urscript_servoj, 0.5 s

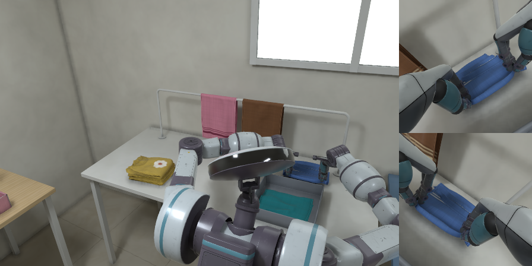R joints 107 37 -65 83 56 -66 35, 944 -153 844, 2 9 -100, 98 17 3, 0, tips 21 50 153, 30 64 155, 6 63 154. L joints 125 29 -94 84 59 -60 63, 933 23 844, 2 -9 -100, -100 6 -2, 0, tips 22 -45 154, 30 -64 155, 6 -63 155. Torso joints 292. Base. Camera -554 -242 1816, 78 43 -44, 46 -88 -4
servoj([1.8670, 0.6501, -1.1369, 1.4564, 0.9848, -1.1487, 0.6095]) # right
rq_move(255) # right
set_thumb([0.021, 0.050, 0.153]) # right
set_index([0.030, 0.064, 0.155]) # right
set_middle([0.006, 0.063, 0.154]) # right
servoj([2.1878, 0.5027, -1.6443, 1.4635, 1.0368, -1.0530, 1.0970]) # left
rq_move(255) # left
set_thumb([0.022, -0.045, 0.154]) # left
set_index([0.030, -0.064, 0.155]) # left
set_middle([0.006, -0.063, 0.155]) # left
set_torso([0.292])
set_base([0.000, 0.000, 0.0000])

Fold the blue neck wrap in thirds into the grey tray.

servoj([1.8908, 0.6438, -1.1259, 1.4485, 0.9999, -1.1751, 0.5983]) # right
rq_move(254) # right
set_thumb([0.023, 0.063, 0.149]) # right
set_index([0.029, 0.053, 0.151]) # right
set_middle([0.006, 0.060, 0.152]) # right
servoj([2.2092, 0.5002, -1.6305, 1.4556, 1.0635, -1.0730, 1.0757]) # left
set_thumb([0.023, -0.063, 0.148]) # left
set_index([0.029, -0.051, 0.150]) # left
set_middle([0.007, -0.059, 0.152]) # left
set_torso([0.291])
